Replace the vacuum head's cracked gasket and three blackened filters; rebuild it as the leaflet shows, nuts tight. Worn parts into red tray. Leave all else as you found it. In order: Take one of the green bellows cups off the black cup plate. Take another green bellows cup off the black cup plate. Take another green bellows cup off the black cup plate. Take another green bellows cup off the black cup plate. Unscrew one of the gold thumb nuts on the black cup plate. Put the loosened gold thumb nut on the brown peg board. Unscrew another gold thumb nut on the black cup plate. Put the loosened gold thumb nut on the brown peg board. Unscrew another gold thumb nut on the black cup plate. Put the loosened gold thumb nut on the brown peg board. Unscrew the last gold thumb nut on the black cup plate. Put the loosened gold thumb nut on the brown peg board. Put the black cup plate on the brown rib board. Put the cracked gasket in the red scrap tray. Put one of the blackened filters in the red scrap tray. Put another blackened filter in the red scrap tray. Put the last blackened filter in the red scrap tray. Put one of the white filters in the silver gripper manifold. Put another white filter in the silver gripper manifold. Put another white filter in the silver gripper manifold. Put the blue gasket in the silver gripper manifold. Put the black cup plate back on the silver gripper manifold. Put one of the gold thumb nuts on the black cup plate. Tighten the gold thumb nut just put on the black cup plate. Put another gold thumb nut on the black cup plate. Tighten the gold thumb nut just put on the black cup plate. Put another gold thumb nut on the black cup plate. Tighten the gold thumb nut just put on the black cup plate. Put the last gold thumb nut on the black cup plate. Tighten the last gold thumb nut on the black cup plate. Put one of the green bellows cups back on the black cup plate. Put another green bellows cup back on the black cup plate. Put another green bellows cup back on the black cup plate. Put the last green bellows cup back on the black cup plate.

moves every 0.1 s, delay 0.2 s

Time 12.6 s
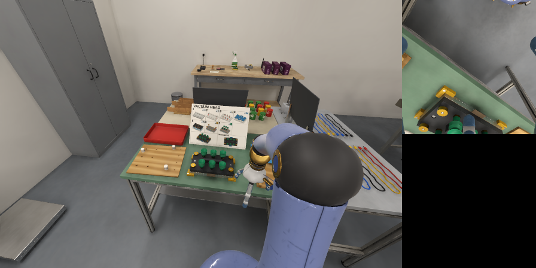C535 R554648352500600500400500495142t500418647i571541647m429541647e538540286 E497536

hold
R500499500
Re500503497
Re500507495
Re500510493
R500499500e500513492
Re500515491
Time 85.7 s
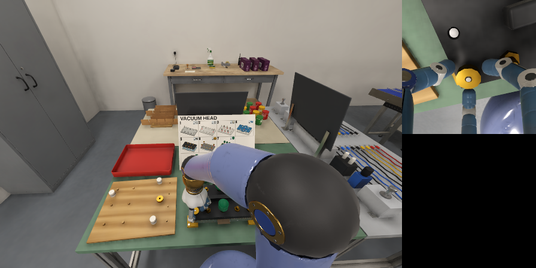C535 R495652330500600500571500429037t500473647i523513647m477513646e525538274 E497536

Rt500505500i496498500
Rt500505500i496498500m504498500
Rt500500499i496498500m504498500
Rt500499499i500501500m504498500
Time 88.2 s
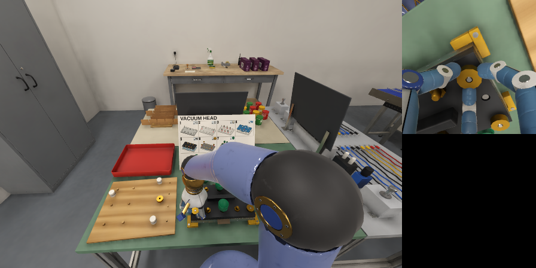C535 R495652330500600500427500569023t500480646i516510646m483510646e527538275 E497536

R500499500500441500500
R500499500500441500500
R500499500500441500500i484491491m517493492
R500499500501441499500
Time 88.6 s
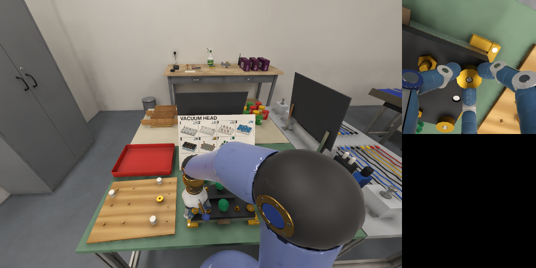C535 R495652330500600499401500487023t500480646i516510646m483510646e528538275 E497536

R499499500501441500500
R499499500500441500500
R500499500500442500500
R500499500500442500500
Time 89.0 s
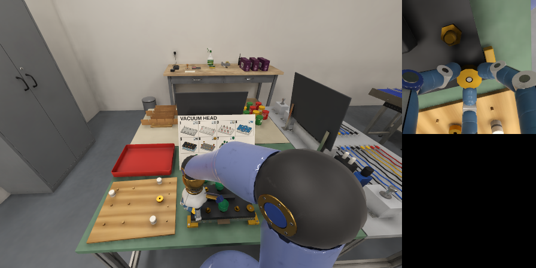C535 R495652330500600500448500415023t500480646i517510646m483511646e528538275 E497536

R500499499500442500500
R500499499501459500500
R500499499501482500500
R500499499500496500500
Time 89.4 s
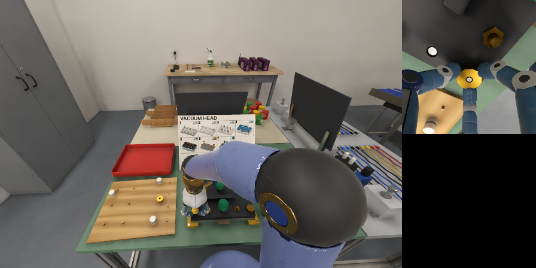C535 R495652330500600500522500402023t500480646i517510646m483511646e529538275 E497536

hold
hold
R500499499500502500500i485493493m515494493
R500499500500504500500t500506498i493497497m507497497
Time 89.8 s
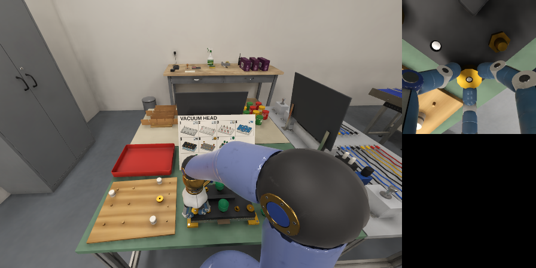C535 R495652330500600500526500403023t500480646i517510646m484511646e529538275 E497536

R500499499500508500500t500499500i500501500m499500500
R500499499500516500500i501500500m499500500
R500500500500534500500t500498500i501501500m498500500
R500500500500550500500t500498500i501502500m498501500
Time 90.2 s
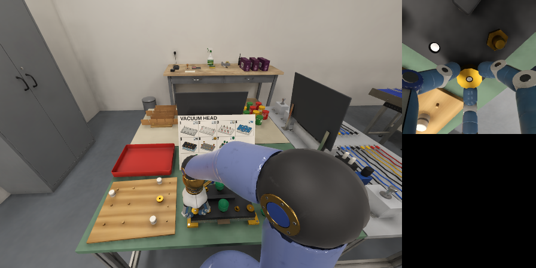C535 R495652330500600500513500401026t500479647i519510647m483512646e529538275 E497536

R500500500500557500500t500496500i502503500m496502500
R500500500500559500500t500497500
R500500500500560501500m498501500
R500500500500559501500t500499500i502500500m499500500
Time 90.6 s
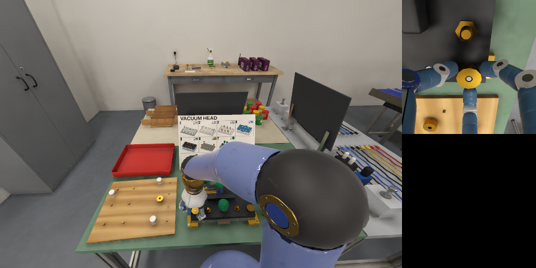C535 R495652330500600501437501422033t500475647i521513647m479513646e528538275 E497536

R501499500499559500500m499499500
R500499500499558500500
R500500501500559501500
R500500501500558501500
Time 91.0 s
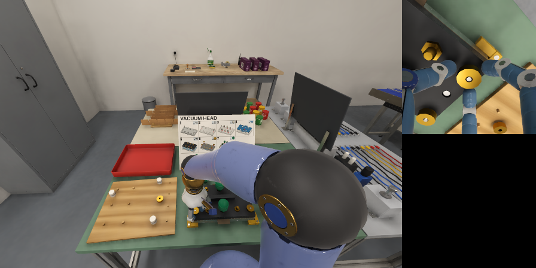C535 R495652330501600500400501500035t500474647i522513647m478513647e528538275 E497536

R500500500500559500500
R500500500500559500500
R500500500500558501500
R500500500500558501500
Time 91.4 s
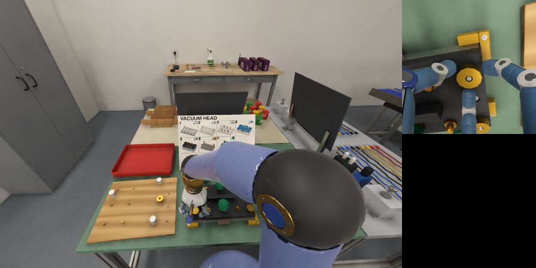C535 R495652330500600500437500577035t500474647i522513647m478513647e528538275 E497536

R500499500500559500500
R500499500500559500500
R500500500500559501500
R500500500500559501500
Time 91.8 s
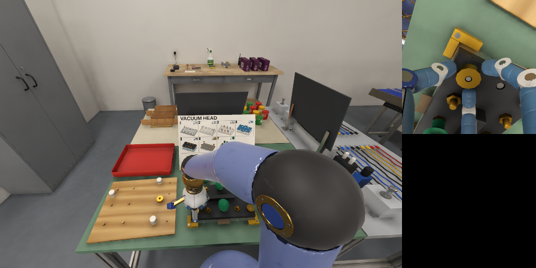C535 R495652330500600500519500598035t500474647i522513647m478513647e527538275 E497536

R500500500500559500500
R500500500500558500500
R500500500500559501500
R500499500500555501500
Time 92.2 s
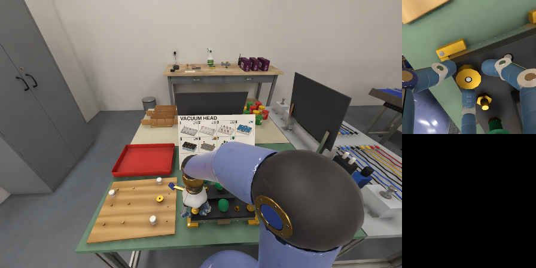C535 R495652330500600500588500547035t500474647i522513647m478513647e527538275 E497536

R500499500500534500500
R500500500500512500500
R500500500500502500500
hold
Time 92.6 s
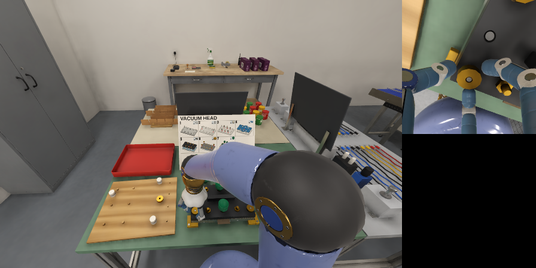C535 R495652330500600500600500496035t500474647i522513647m478513647e527538275 E497536

Rt500503500i497498500m502499500
Rt500505500i495497500m504498500
Rt500505500
Rt500505500i495497500m504498500
Rt500505500i499500500m501500500
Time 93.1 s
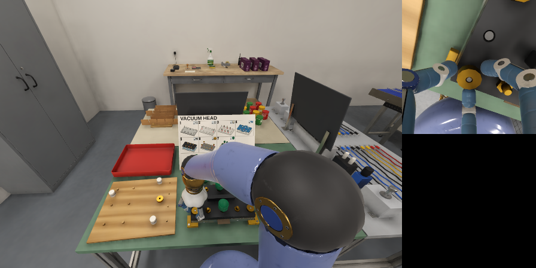C535 R495652330500600500600500496029t500478647i520511647m480512647e527538275 E497536

Rt500501500i498499499m501499500
Rt500505498i492496496m507496497
Rt500509495i485492492m514492493
R501500500500496500500t500513493i481490490m518490490
R500500500500477500500i482490491m517490491
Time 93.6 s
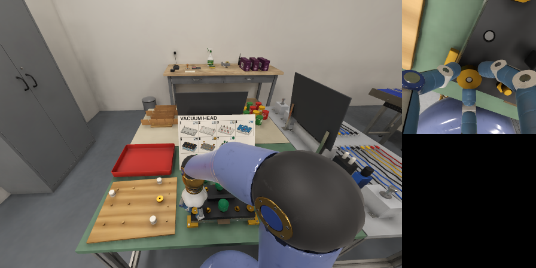C535 R495652330500600500600500496024t500481647i518510647m482511647e527538275 E497536

R500499500500456500500i483491491
R500499500500446500500
R501499500500444500500i484491492m517492492
R501499500500444499500
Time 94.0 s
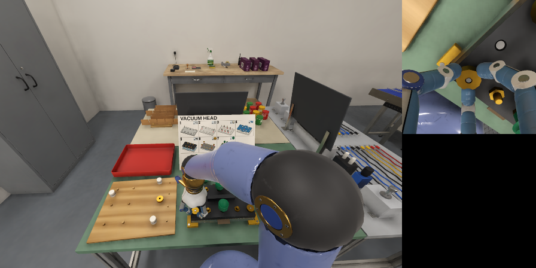C535 R495652330499600500587501549023t500481646i516509646m481509646e527538275 E497536

R501499500500445499500
R501499500500445500500
R501499500500445500500
R501499501500445500500
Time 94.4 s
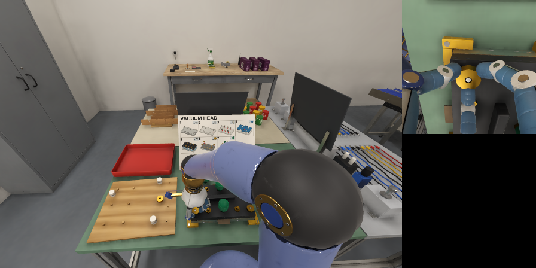C535 R495652330500600499522501598023t500481646i517509646m482509646e528538275 E497536

R501499501500444500500
R501499501500444500500
R501499501501445500500
R501499502501445500500
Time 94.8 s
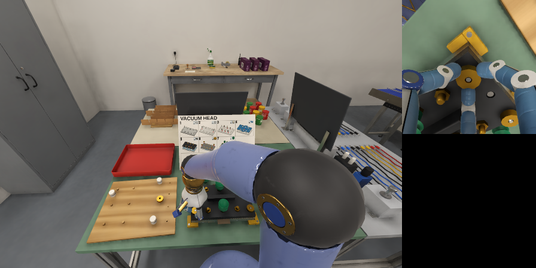C535 R495652330500600499442501581023t500481646i517509647m482510646e528538276 E497536

R500499502500444500500
R500499502500444499500
R500499502501444499500
R500499502501444500500
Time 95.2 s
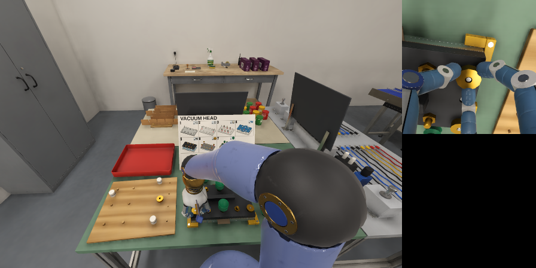C535 R495652330500600499401500512023t500481646i517509647m482510646e528538276 E497536

R500499502500444500500
R499499502500444500500
R499499502501444500500
R499499501501444500500
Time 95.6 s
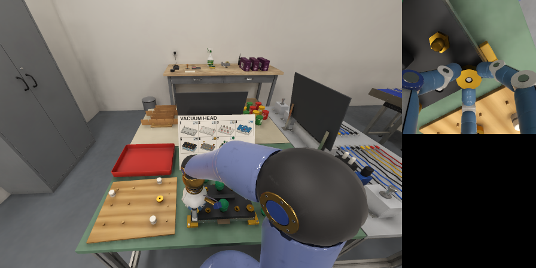C535 R495652330500600499425500434023t500481646i517509647m482510646e529538276 E497536

R499499501501444500500
R499499501500445500500
R499499501500449500500
R499499501501468500500
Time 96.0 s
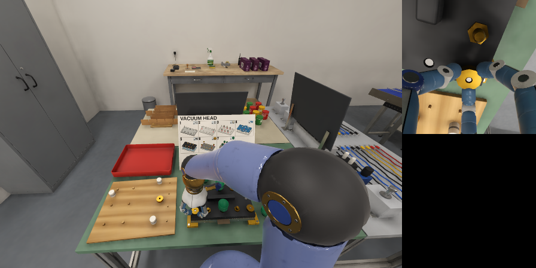C535 R495652330500600500499500400023t500481646i517509647m482510646e529538276 E497536

R499499500501488500500
Rt500512495m517492491
hold
Rt500509496i487493494m513494494
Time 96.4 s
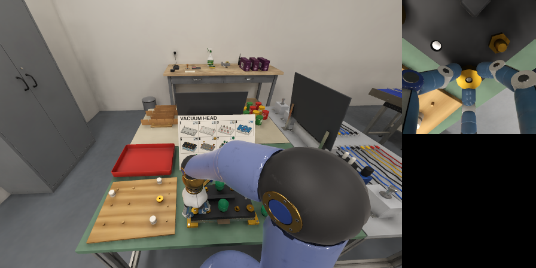C535 R495652330501600500528500404023t500481646i517509647m482510646e529538276 E497536

R499499500500502501500t500503498i496498498m505498498
R499499500500504501500t500499500i501500500m499500500
R499499500500509500500t500499500i501501500m499500500
R499500500500517500500t500498500i501501500m498501500
